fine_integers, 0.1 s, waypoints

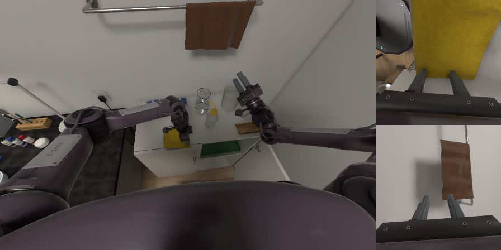R 580 -290 677, 88 34 34, -36 -1 93, 38. L 457 -40 370, 0 -14 -99, 100 -1 0, 50. Base. Camera 125 -11 1039, 54 -6 -84, -11 -99 0
57960,-28952,67672,7101,11961,15607,3827,45703,-4020,36983,21542,21429,-1513,5024,0,0,0

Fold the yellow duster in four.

60679,-31810,67537,5609,10270,15724,3826,44477,-7043,37004,21549,21404,-1596,5024,-1,-12,-1
